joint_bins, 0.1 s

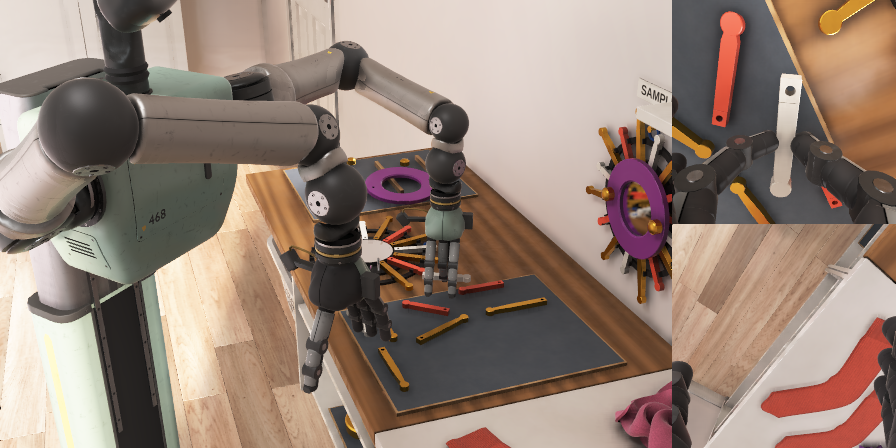R joints 126 20 -115 109 -68 28 87, 479 -74 269, 0 0 -100, 0 100 0, 126, tips 0 -75 145, 23 74 147, 0 74 147, -23 74 147. L joints 101 97 -115 115 -76 -7 37, 332 511 70, 2 -2 -100, -34 94 -3, 7, tips 0 14 145, 23 -78 145, 0 -11 146, -23 -78 145. Torso joints 706. Base. Camera 1048 -889 939, -52 74 -43, 83 56 -4

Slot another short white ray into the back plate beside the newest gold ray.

128 128 128 128 128 128 128 255 128 128 128 128 128 128 128 128 128 128 128 128 101 143 148 140 134 127 84 0 128 128 128 128 128 128 128 128 128 128 128 128 128 128 128 128
